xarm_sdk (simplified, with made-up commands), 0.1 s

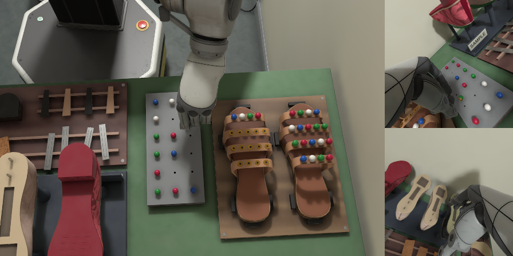R 630 56 301, 0 0 -100, 100 0 0, 104, tips 9 -10 133, 25 112 135, 7 113 135, -11 113 131. L 525 441 52, 7 -1 -100, -99 12 -7, 0, tips 18 -40 122, 19 -60 124, 7 -47 73, -11 -45 64. Base. Camera 862 483 839, -37 -5 -93, -9 100 -2
right.set_servo_cartesian([630.4, 55.6, 301.3, -179.9, 0.1, 90.0])
right.set_gripper_position(850)
right.move_thumb(8.8, -10.0, 133.1)
right.move_index(24.9, 112.2, 134.9)
right.move_middle(6.5, 112.7, 135.4)
right.move_ring(-11.4, 113.1, 131.4)
left.set_servo_cartesian([525.5, 441.4, 51.6, -176.0, 0.2, -97.0])
left.set_gripper_position(0)
left.move_thumb(17.8, -39.6, 122.4)
left.move_index(19.3, -60.5, 123.9)
left.move_middle(7.3, -47.1, 72.7)
left.move_ring(-10.6, -44.7, 64.3)
base.move(0.0, 0.0, 0.0)

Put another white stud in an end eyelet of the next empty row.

right.set_servo_cartesian([630.5, 55.5, 301.2, -179.9, 0.1, 90.0])
left.set_servo_cartesian([532.8, 485.5, 67.3, -175.9, 0.2, -97.0])
left.set_gripper_position(3)
left.move_thumb(17.8, -42.5, 121.4)
left.move_index(19.6, -57.4, 122.6)
left.move_middle(7.3, -47.2, 73.5)
left.move_ring(-10.6, -44.8, 64.3)
base.move(0.2, 0.0, 0.0)
